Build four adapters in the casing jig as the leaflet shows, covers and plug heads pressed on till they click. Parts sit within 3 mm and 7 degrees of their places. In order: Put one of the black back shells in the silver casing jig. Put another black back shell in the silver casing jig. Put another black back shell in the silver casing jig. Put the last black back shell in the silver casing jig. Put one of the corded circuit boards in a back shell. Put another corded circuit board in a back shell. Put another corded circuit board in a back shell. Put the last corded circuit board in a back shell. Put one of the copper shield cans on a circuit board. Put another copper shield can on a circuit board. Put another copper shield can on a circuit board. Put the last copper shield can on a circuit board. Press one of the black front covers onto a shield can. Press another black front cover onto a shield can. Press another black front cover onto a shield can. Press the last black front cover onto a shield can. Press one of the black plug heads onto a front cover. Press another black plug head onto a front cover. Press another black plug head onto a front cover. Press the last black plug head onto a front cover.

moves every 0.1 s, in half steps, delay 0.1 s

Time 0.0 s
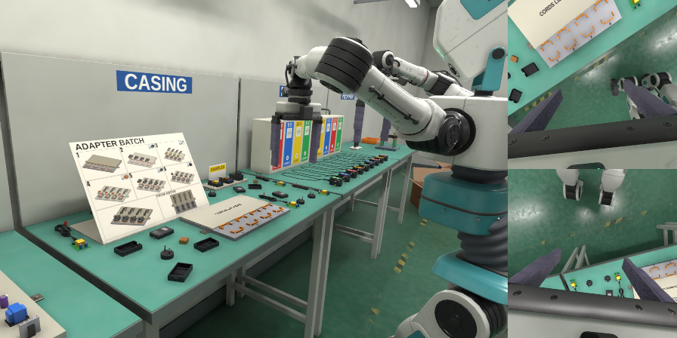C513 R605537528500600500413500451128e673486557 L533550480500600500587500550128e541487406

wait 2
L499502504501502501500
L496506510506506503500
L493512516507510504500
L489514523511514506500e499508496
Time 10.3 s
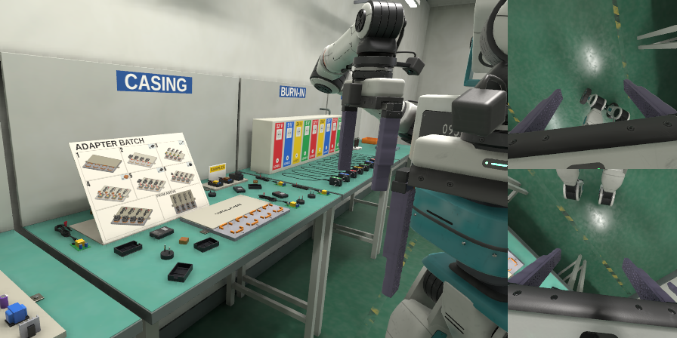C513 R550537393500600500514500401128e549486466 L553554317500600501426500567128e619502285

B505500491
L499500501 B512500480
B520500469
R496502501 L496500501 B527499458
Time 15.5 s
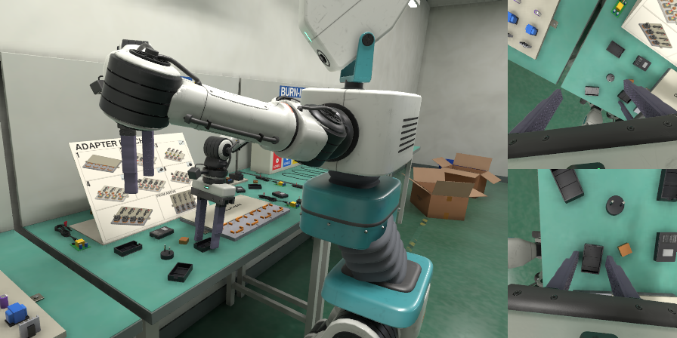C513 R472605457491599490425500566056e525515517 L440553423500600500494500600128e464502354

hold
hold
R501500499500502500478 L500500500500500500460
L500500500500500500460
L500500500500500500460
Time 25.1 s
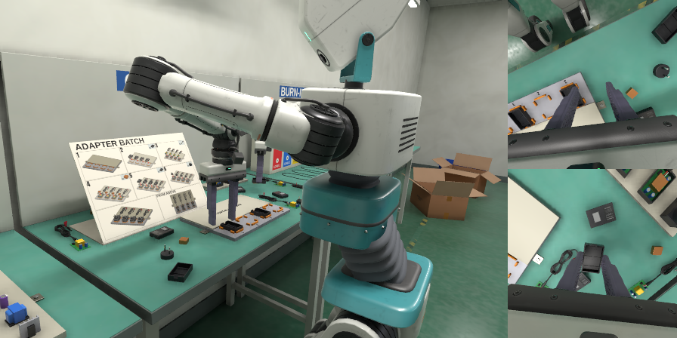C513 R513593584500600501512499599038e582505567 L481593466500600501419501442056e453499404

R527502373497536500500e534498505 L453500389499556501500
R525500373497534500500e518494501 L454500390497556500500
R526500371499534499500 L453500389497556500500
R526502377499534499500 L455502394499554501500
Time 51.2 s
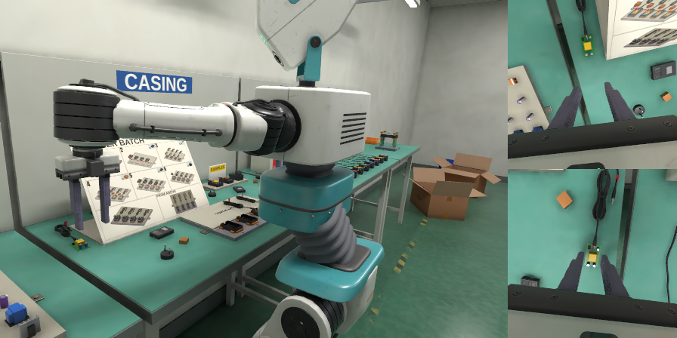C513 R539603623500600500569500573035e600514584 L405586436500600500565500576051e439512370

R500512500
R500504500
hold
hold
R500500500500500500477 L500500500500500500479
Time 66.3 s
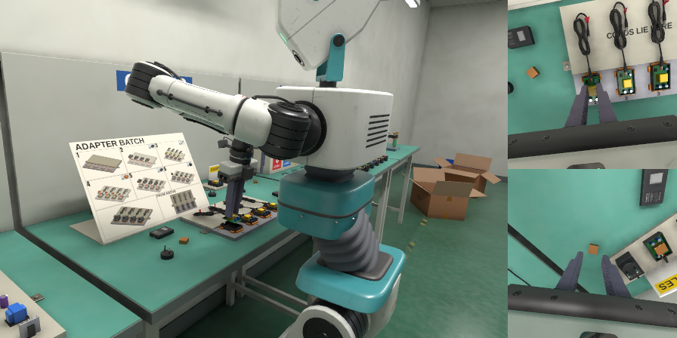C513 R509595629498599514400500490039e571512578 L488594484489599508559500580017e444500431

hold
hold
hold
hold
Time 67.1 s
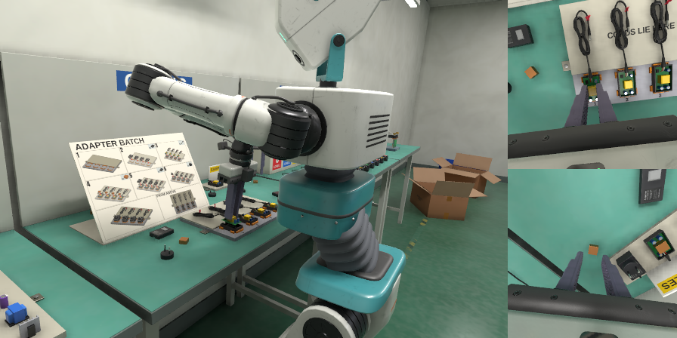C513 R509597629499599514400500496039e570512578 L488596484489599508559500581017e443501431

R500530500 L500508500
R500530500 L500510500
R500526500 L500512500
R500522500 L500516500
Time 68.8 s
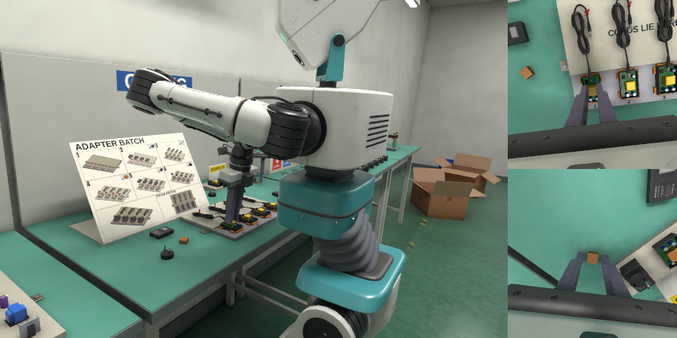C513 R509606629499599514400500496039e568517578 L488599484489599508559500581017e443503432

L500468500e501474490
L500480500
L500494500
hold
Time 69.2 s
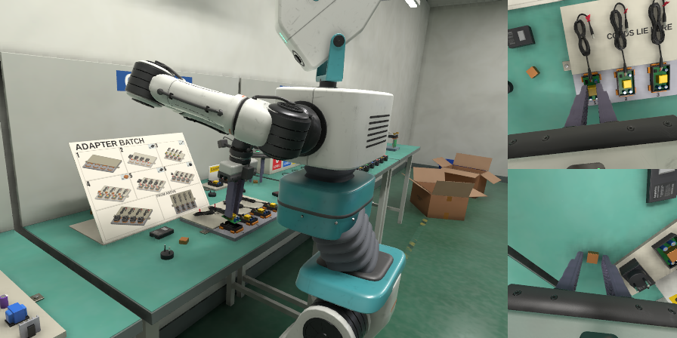C513 R509606629499599514400500496039e568517578 L488594484489599508559500581017e444499431

hold
hold
L501506499490500487500
L501512499484500476500
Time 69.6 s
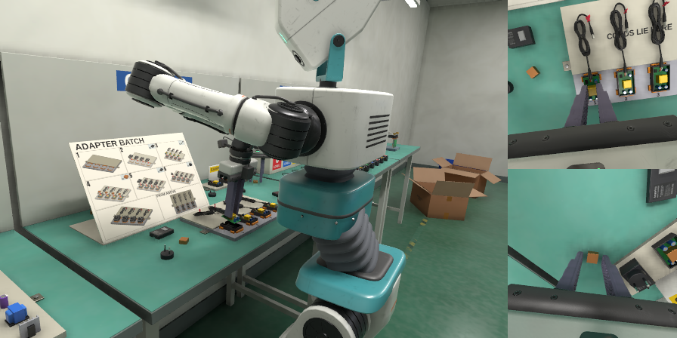C513 R509606629499599514400500496039e568517578 L488594484490599507559500581017e444499431

L500514500490500482500
L501516499
R500500500 L501514499
L500510500
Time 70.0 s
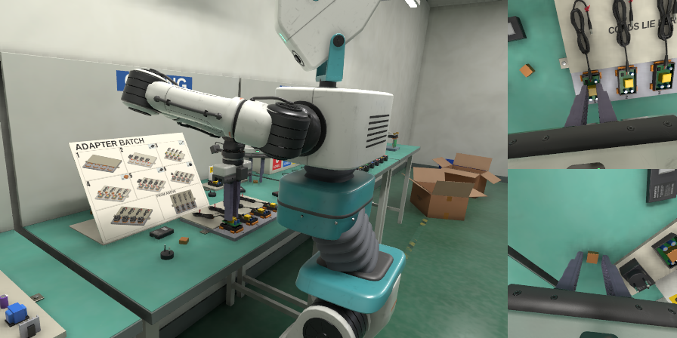C513 R509606629499599514400500496039e568517578 L488597483500600501559499581017e442504429

L499510501
L500510500
L500512500
L500514500
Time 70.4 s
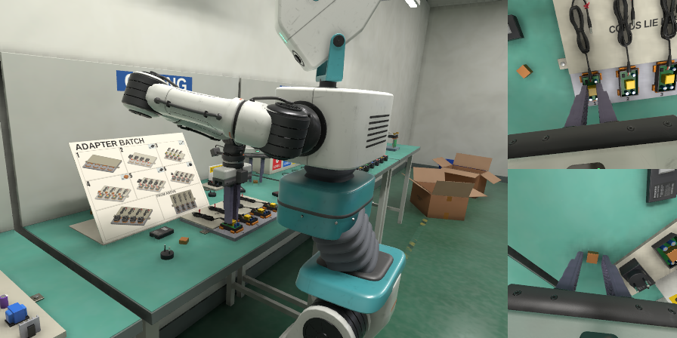C513 R509606629499599514400500496039e568517578 L488599483500600501559499581017e442505430

L500510500
hold
hold
R500500500499502499478 L500502500500500500522
hold
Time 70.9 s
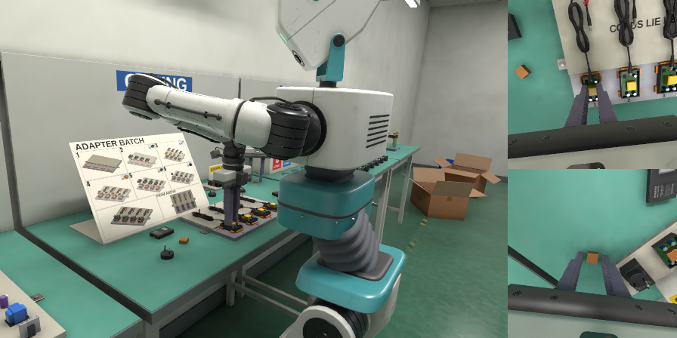C513 R509606629499599514400500496039e568517578 L488601483500600501559500581017e442506430

R500500500500500500500
hold
hold
hold
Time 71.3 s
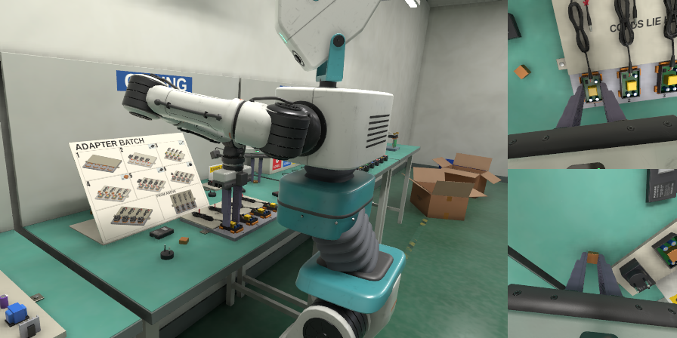C513 R509606629500599514400500497021e568517578 L488601483500600500559500581039e442506430

R500490500 L500490500
R500472500 L500476500
R501454487500508500500 L493466496500498500500
R505442469500522500500 L482466487499492499500
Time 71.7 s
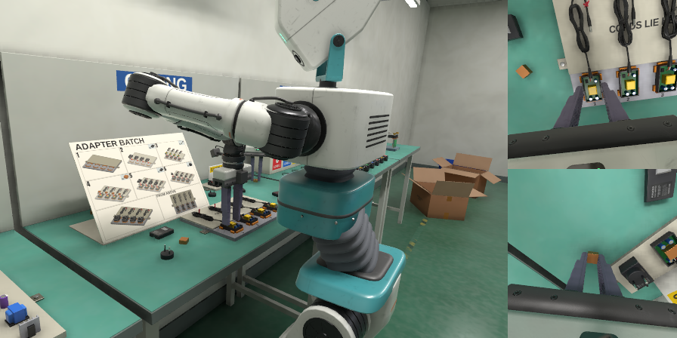C513 R509603629500599514400500497021e568516578 L488598484500600501559499581039e442505429

R509450442500540500500 L463474475500484500500
R513474412500558500500e531462500 L443488461500474500500e485486429
R516494392499572499500e527468498 L423498450500466500500
R518500382497578500500e518476498 L410500443500462500500
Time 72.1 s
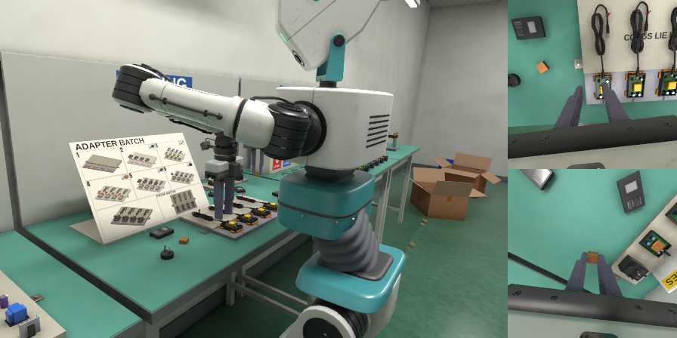C513 R511594617503599514403499525021e575507579 L480593478500600501549499587039e440502419

R519500378497578500500 L410502440499462501500
R519500378497578500500 L420504447497466500500
R519502378497580500500 L439508459499472501500
R519502378497580500500 L457516472499482501500
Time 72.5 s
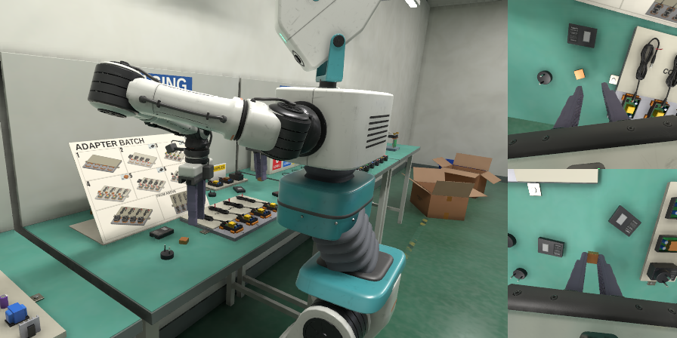C513 R515593591510599510433499574021e579503578 L462593466501600500523499597039e439503398

R519500378499580499500 L476514485499490501500
R519500378499580499500e490484496 L491506494
R517502377497580500500e486482494
R517500377497580500500
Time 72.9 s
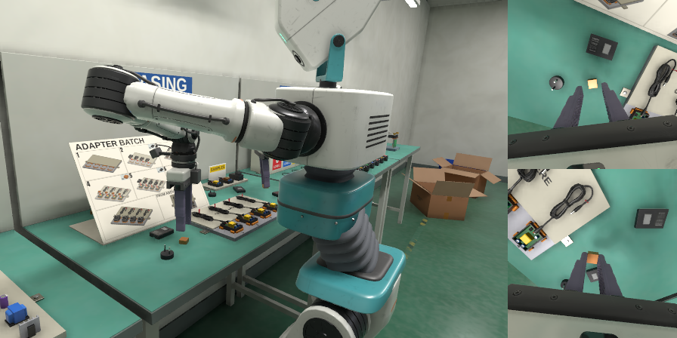C513 R519594565514599503486499599021e579500578 L456596462500600500514500599039e439505392

R518500382497576500500
R516500392499572501500
R514500415499560499500
R508500443499542499500
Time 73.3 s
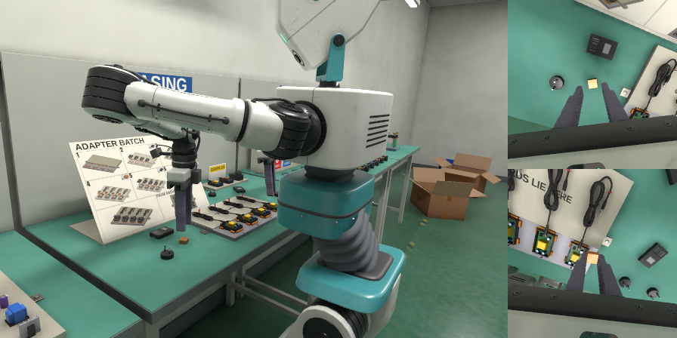C513 R523594540512599495541500591021e575498577 L456596462500600500514500599039e439505393

R503502469497524500500
R501502487
R500500497500502500500
hold
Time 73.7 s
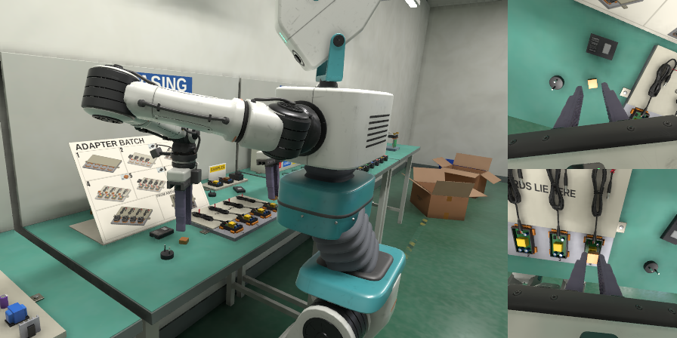C513 R524594531511599491559500581021e574498576 L456596462500600500514500599039e439505393

hold
R499512501 L500516500
R497522500 L500532503500502500500
R499520499 L500540503
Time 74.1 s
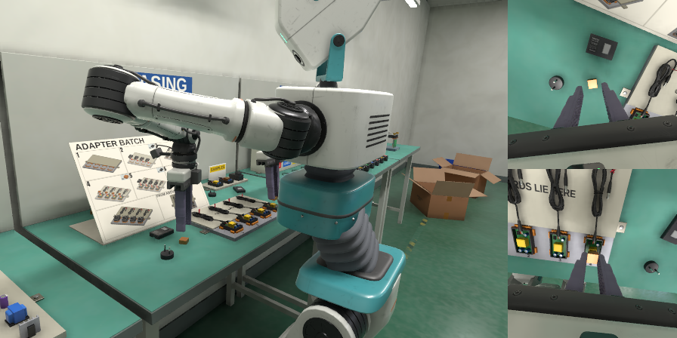C513 R524594531511599492559500581021e573498576 L456597462500600500514500599039e439505393

R500512500 L500538500
R500510500 L500530500
R499510501 L500522500
R499514501 L500512500
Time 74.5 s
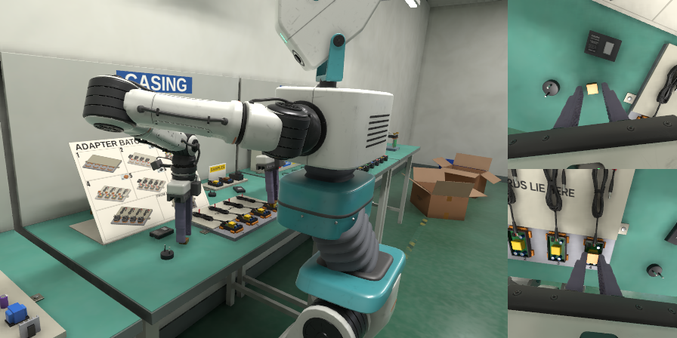C513 R524598531511599492559500581021e572500577 L456605462500600500515500599039e438509395

R500514500e493500499
R500510500
hold
hold
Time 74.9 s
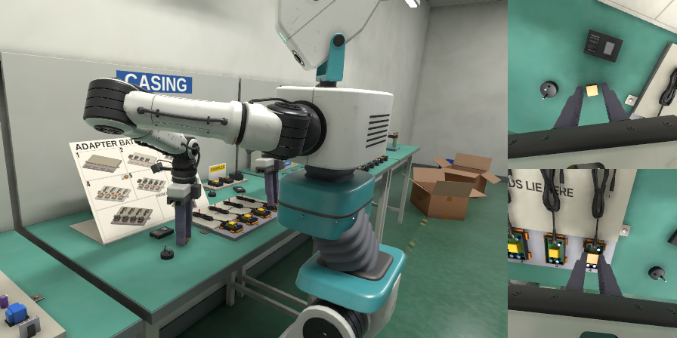C513 R524600531511599492559500581021e570500576 L456606462500600500515500599039e438510395

R500502500500500500513 L500500500500500500478
hold
hold
hold
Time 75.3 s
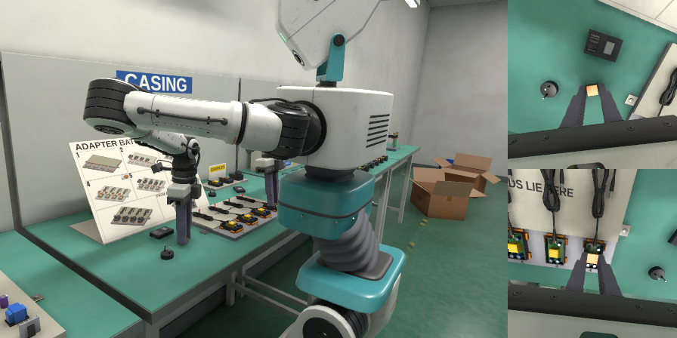C513 R524600531511599492559500581021e570500576 L456606462500600500515500599021e438510395

hold
R500500500
R500492500 L500488500
R500480500 L501466501e503478491
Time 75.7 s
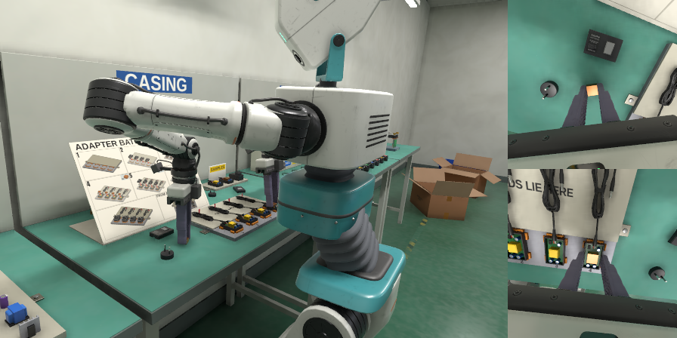C513 R524601531511599492559500581034e570500576 L456606462500600500515500599021e438510395

R500460500 L514450508500506500500e504468504
R500440500 L536444521500516500500
R500438500 L563454539500528500500
R500454500 L590478557499538499500
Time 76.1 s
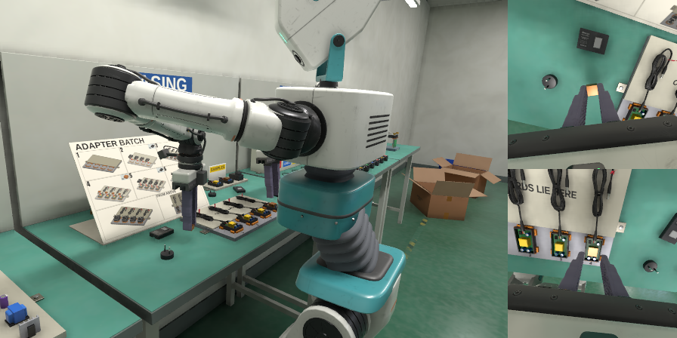C513 R523590531511599492559500581034e573497576 L461596466500600500523500597021e439505397

R500474500 L604496566499542499500
R501490501 L605500567501542499500e515496619
L587500555501536499500e519496597
L560502536501526499500e515498562
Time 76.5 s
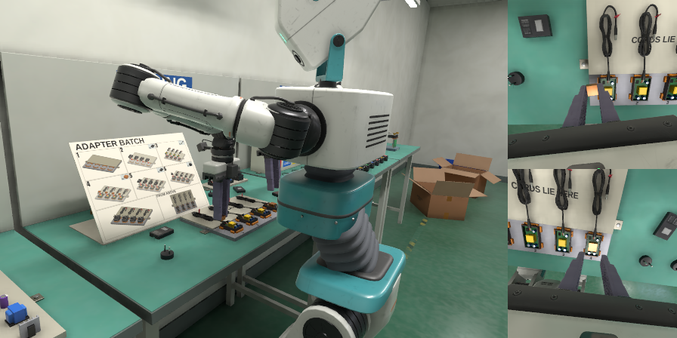C513 R524585532511599492559500581034e576494576 L483594479499600499551501586021e440502420

L531500520501514499500
L511500508
hold
L500500500501500499500
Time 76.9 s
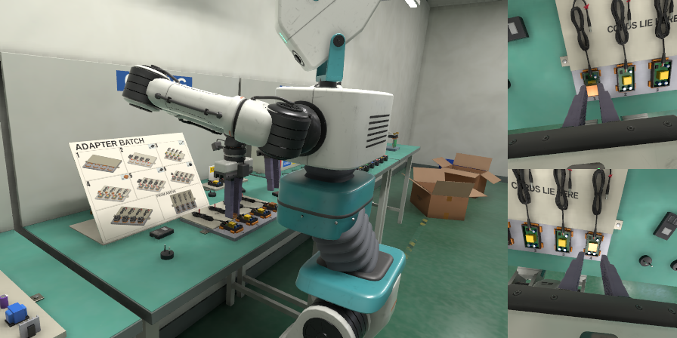C513 R524586531511599492559500581034e576494576 L489594483500600500559500581021e443502429

hold
L499500499
L499506499
L500518500
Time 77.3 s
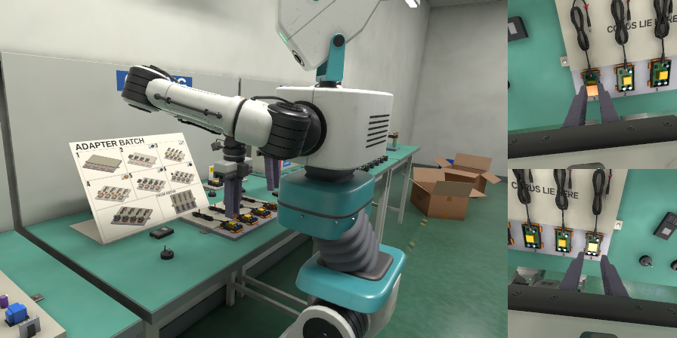C513 R524586531511599492559500581034e576494576 L489594483500600500559499581021e442502429

L501520501
L500516500
L500510500
L500510500
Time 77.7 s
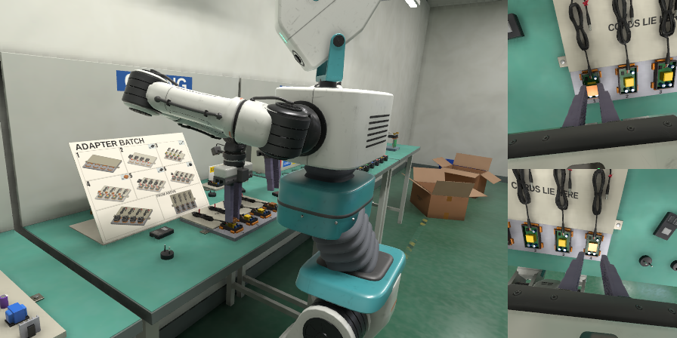C513 R524586532511599492559500581034e576494576 L489598483500600500559500581021e442504430

L500512500
L500514500
L500512500
hold
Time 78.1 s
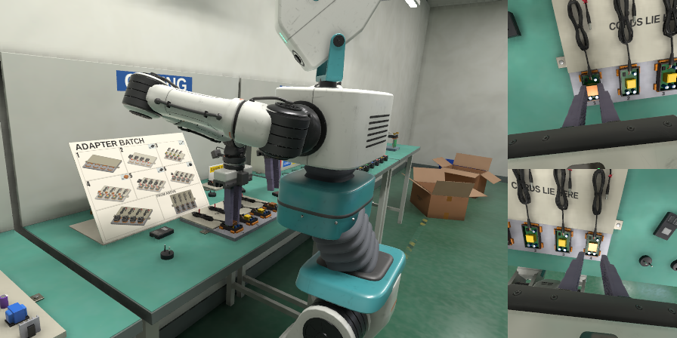C513 R524586531511599492559500581034e576494576 L489601483500600500559499581021e442506430

hold
hold
L500500500499500501535
hold
L500500500500500500500
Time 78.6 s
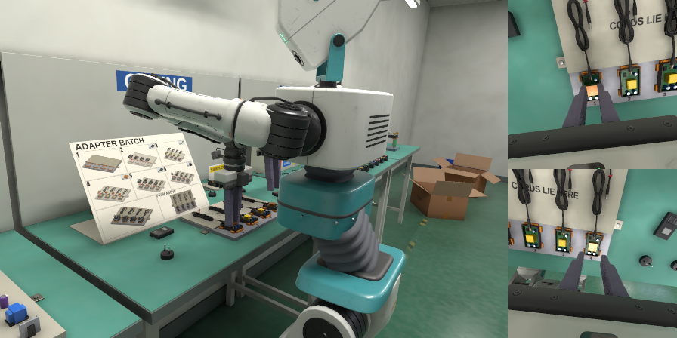C513 R524586531511599492559500581034e576494576 L489601483500600500559500581021e442506431

hold
hold
hold
L500490500
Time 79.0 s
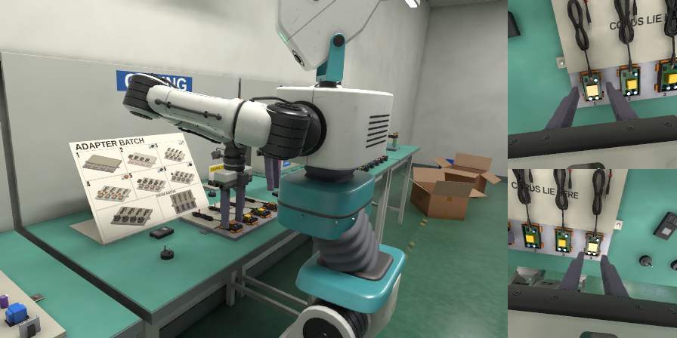C513 R524586531511599492559500581034e576494576 L489601483500600500559500581056e442506431

L500474500
L494452494
L483432483
L467436465
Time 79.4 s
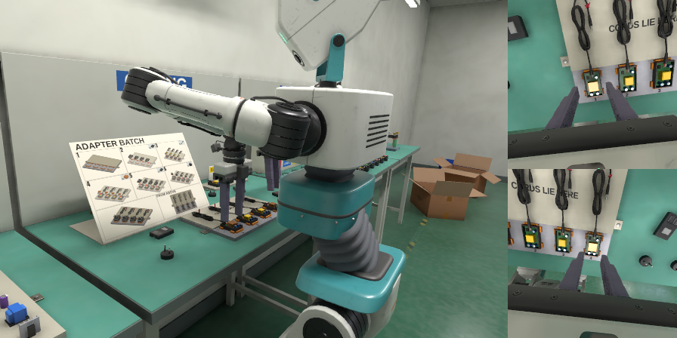C513 R524586532511599492559500581034e576494576 L488593482500600500559500581056e442503428

L446460444e487478408
L429484427e488494387
L419496417e493508373
L420500416e503516374
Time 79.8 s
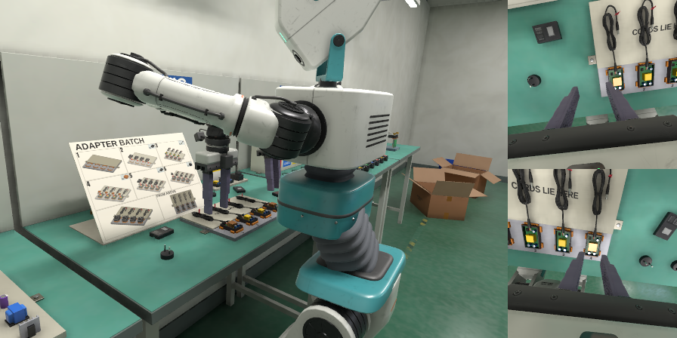C513 R524586531511599492559500581034e576494576 L475586469500600501559499581056e440498409

L427500423e512518385
L442500440e515516414
L460500461
L479500479
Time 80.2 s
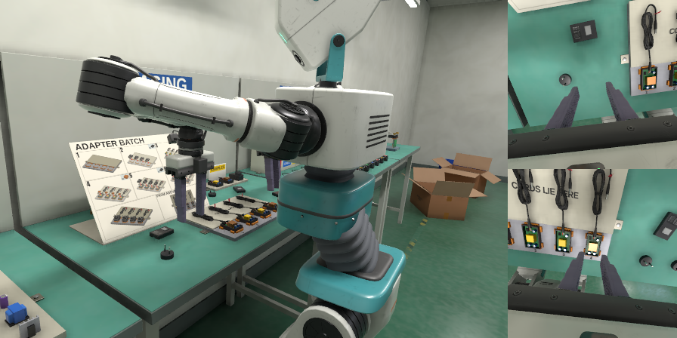C513 R524586531511599492559500581034e576494576 L461585454501600501559499581056e442502384

L491500492
hold
hold
hold
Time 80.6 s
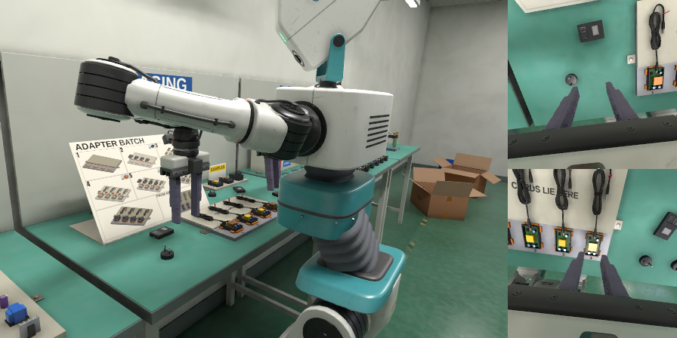C513 R524586531511599492559500581034e576494576 L459586452500600500559500581056e443503380

B505500500
B517500500
B530500500
B536500500
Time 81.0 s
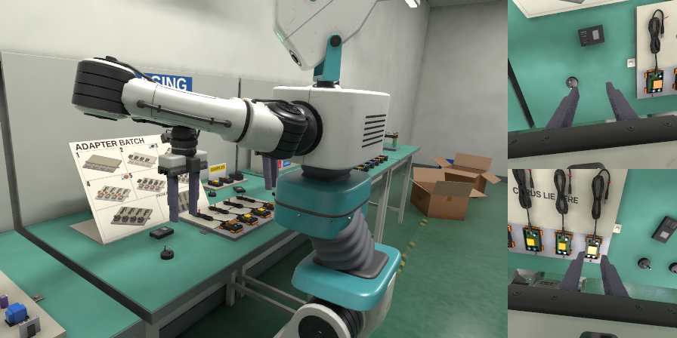C513 R520585534511599492559500581034e573494577 L456585455500600500559500581056e440503382

B530500500
B515500500
hold
hold
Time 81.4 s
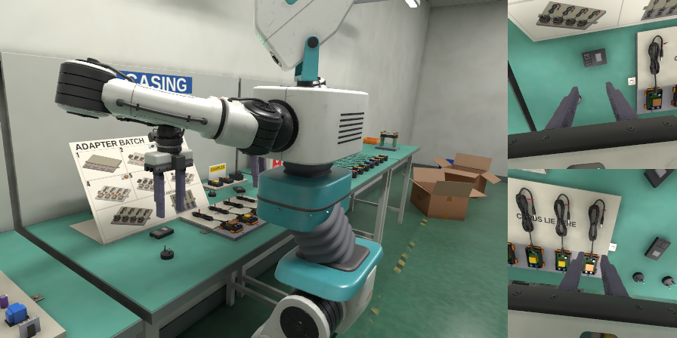C513 R511586541512599492559500581034e563494585 L447586462500600500559500581056e430503390

hold
hold
hold
L500500500
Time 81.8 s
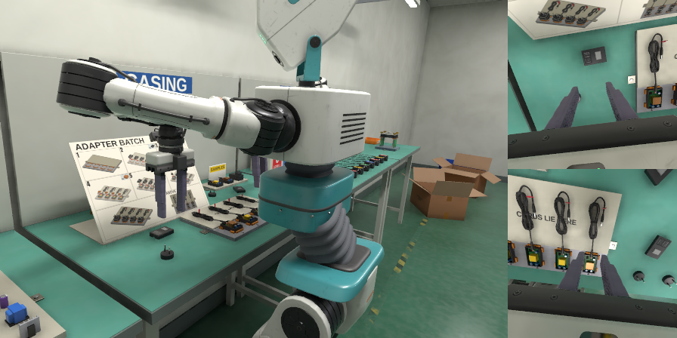C513 R512586540511599492559500581034e564494584 L448586461500600500559500581056e431503389

hold
hold
hold
R487500504499508499496
R472500512497520497500
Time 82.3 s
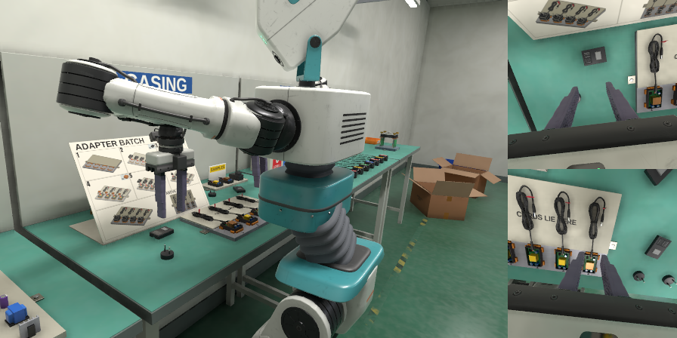C513 R512586540511599492560500580034e564494584 L447586461500600500559500581056e431503389

R446500523496540496500
R424500532493556493500
R406500539490566493500
R393502543489570494500
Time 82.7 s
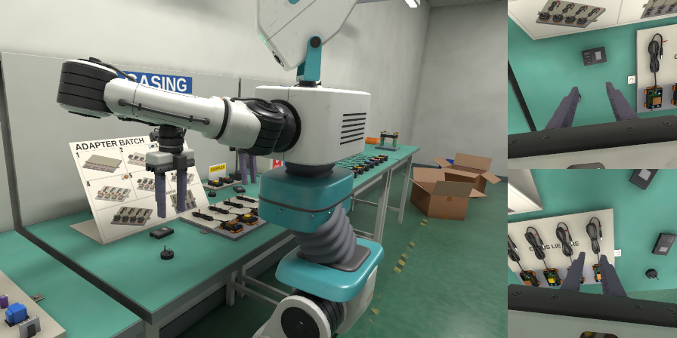C513 R498585546512598483583500556030e558495584 L447586461500600500559500581056e431503389

R390502546489574497500
R390500546489574497500e450518488
R390500546489574500500e452518486
R389500545489574503500e455522486
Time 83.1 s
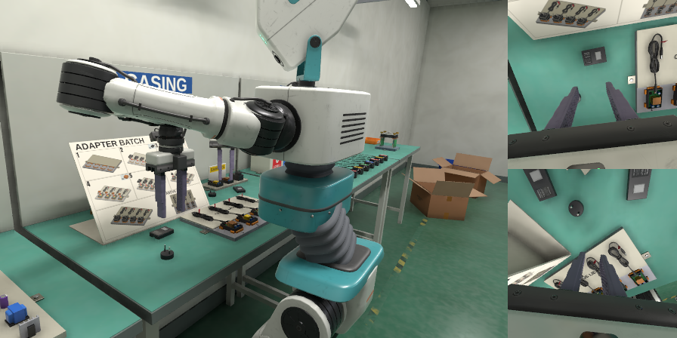C513 R475585555502595470600499505030e547500581 L447585461500600500559500581056e431503389

R389500545487574504500e459522485
R390500546489576506500
R389502547490576507500
R387502546490574510500
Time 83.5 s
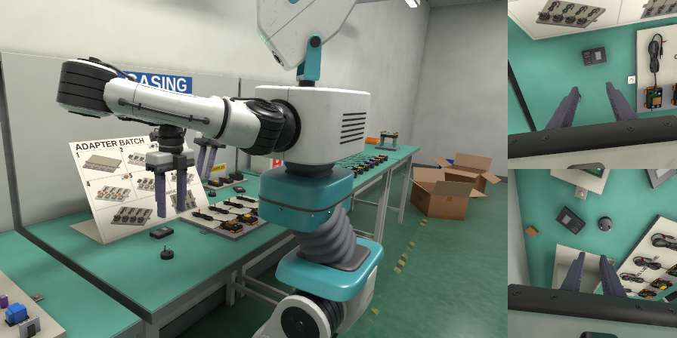C513 R451585565481592466587499451030e536505578 L447586461500600500559500581056e431503389

R387504546492574511500
R390510546494574511500
R400524542496570513500
R411538536496564513500
